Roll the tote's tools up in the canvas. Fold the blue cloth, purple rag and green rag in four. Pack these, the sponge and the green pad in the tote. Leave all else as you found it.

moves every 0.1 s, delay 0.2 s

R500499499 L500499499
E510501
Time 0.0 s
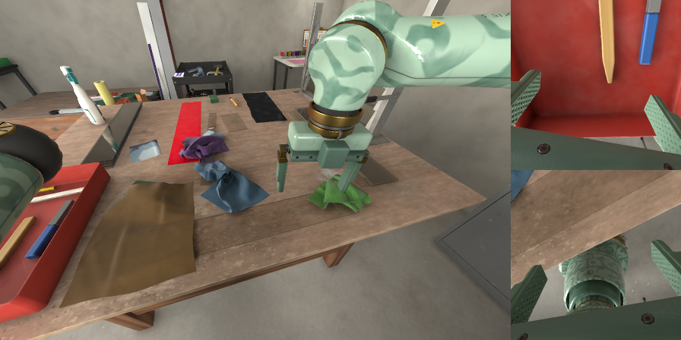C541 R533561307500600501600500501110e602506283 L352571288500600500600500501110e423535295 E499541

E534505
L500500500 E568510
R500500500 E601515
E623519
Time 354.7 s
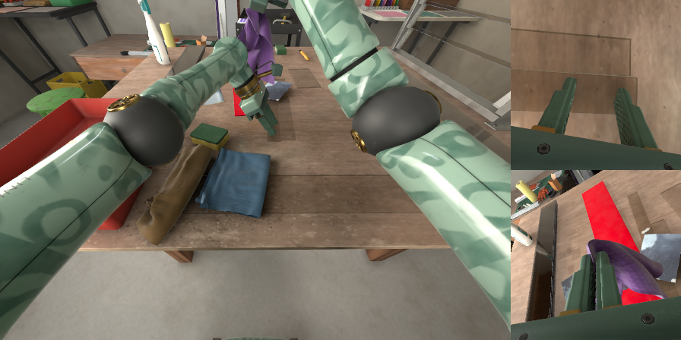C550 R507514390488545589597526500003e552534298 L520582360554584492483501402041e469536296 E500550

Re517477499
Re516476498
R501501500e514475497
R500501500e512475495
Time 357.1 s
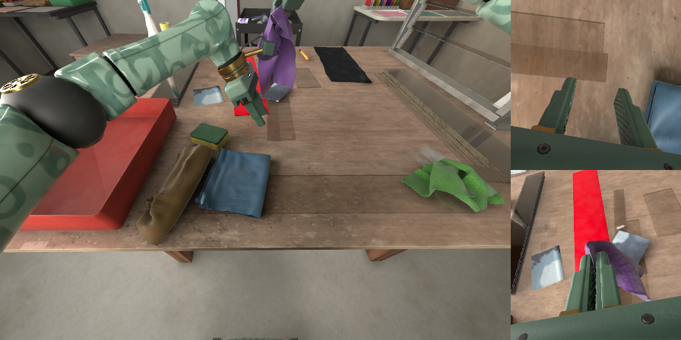C550 R522514379486554583599499516003e583505291 L509567352546589495487501401041e438530299 E500550

R523498481496491485500 L482482485501498505500
R523498481496491485500 L482481485501498505500
R523499481496491485500 L484482485500498504500
R518499485496492488500 L486486487500499504500
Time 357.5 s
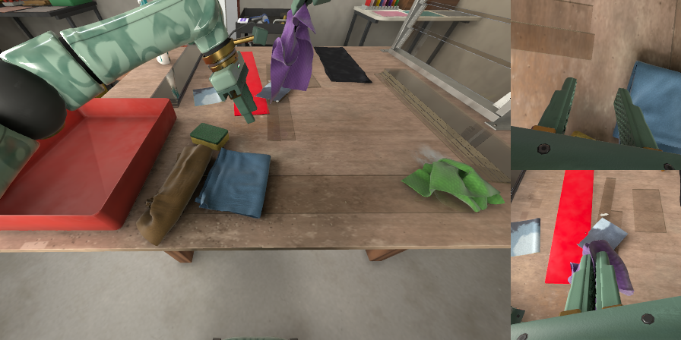C550 R531513372488562578593480530003e592503287 L502560346541591498490502400041e429524297 E500550

R513499489497494491500 L490489491500499503500
R507499494 L494494495
hold
hold
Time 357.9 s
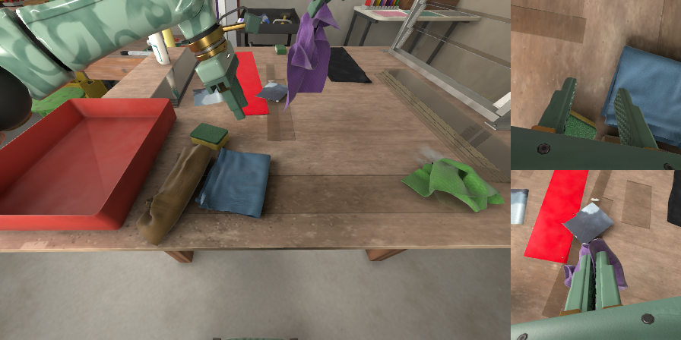C550 R537513367490566575587469539003e596502285 L497556342537593499492502400041e425521295 E500550

hold
hold
hold
R500499498
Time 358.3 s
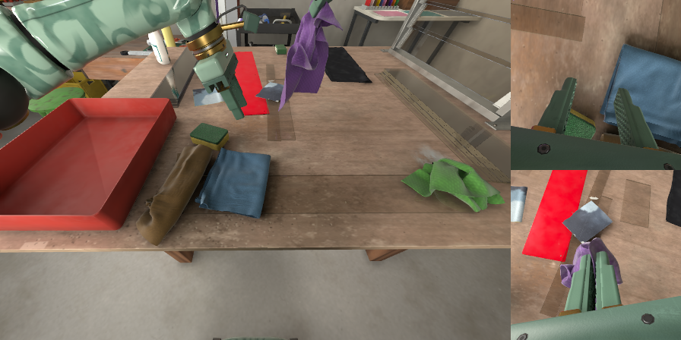C550 R537513367490566574587469539003e596502285 L497556342537593499492502400041e425521295 E500550

R500498498
hold
hold
hold
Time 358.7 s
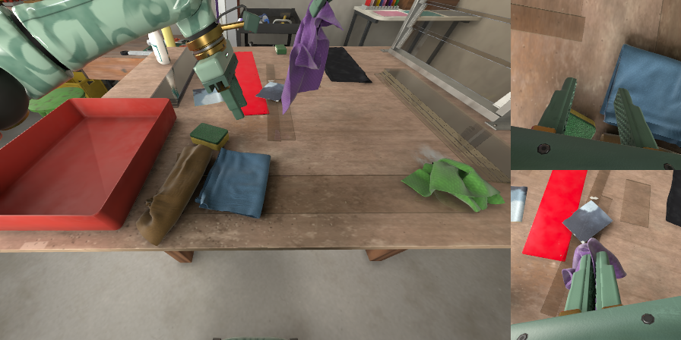C550 R537513367490566574587470538003e596502285 L497556342537593499492502400041e425521295 E500550

hold
hold
hold
hold
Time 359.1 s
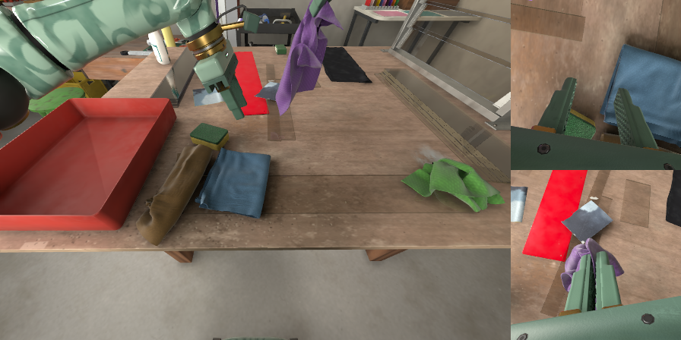C550 R537513367490566574587470538003e596502285 L497556342537593499492502400041e425521295 E500550

hold
hold
hold
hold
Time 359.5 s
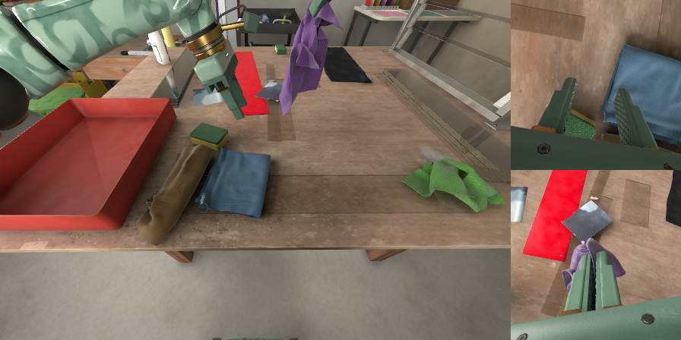C550 R537513367490566574587470538003e596502285 L497556342537593499492502400041e425521295 E500550

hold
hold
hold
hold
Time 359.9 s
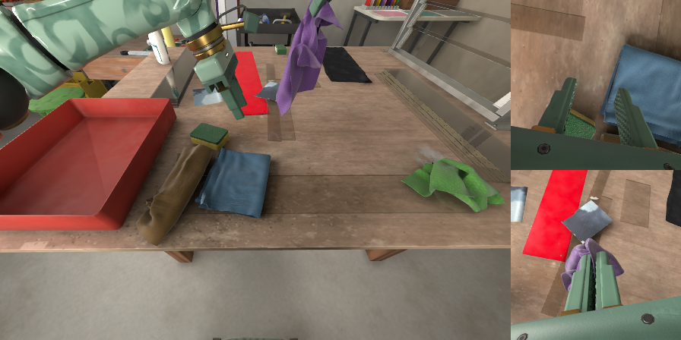C550 R537513367490566574587470539003e596502285 L497556342537593499492502400041e425521295 E500550

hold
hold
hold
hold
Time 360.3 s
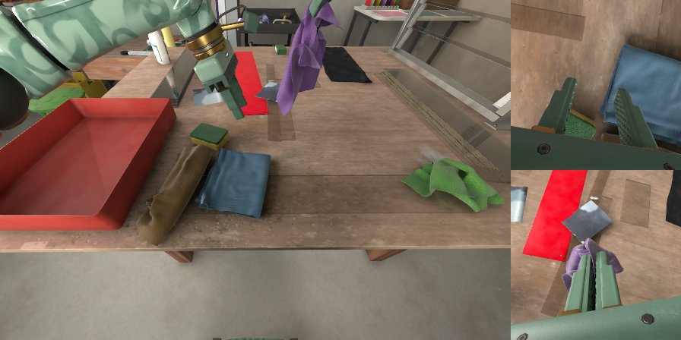C550 R537513367490566574587470539003e596502285 L497556342537593499492502400041e425521295 E500550

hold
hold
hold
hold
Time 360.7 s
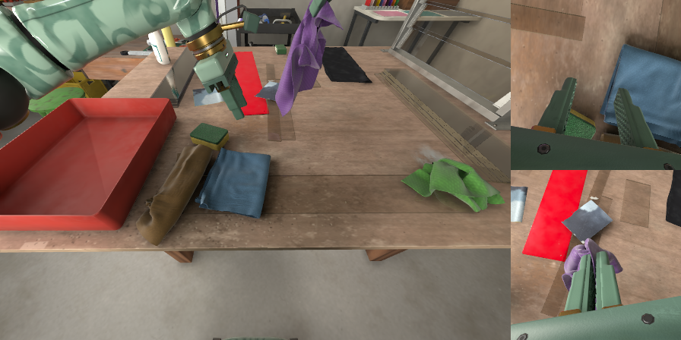C550 R537513367490566574587470538003e596502285 L497556342537593499492502400041e425521295 E500550

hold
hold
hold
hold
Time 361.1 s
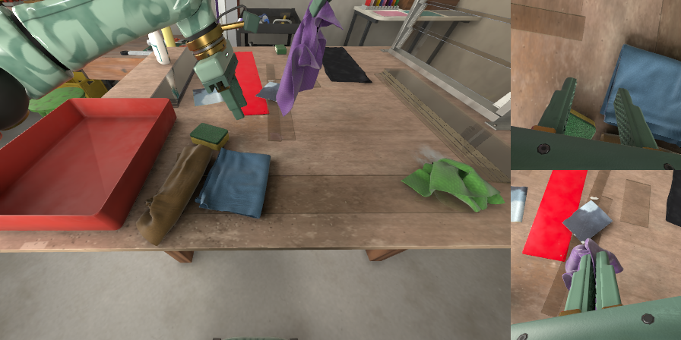C550 R537513367490566574587470538003e596502285 L497556342537593499492502400041e425521295 E500550

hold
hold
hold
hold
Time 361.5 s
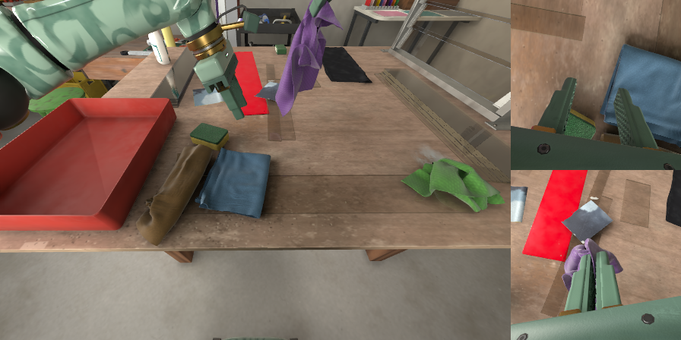C550 R537513367490566574587470538003e596502285 L497556342537593499492502400041e425521295 E500550

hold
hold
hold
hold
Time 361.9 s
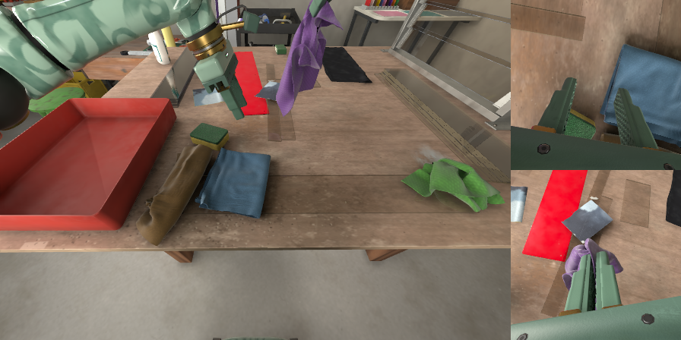C550 R537513367490566574587470538003e596502285 L497556342537593499492502400041e425521295 E500550

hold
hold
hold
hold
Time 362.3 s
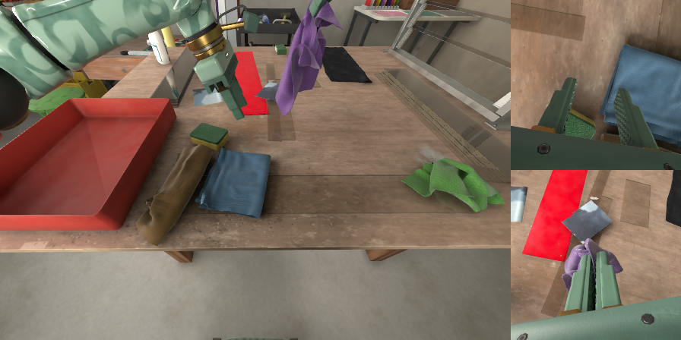C550 R537513367490566574587470538003e596502285 L497556342537593499492502400041e425521295 E500550

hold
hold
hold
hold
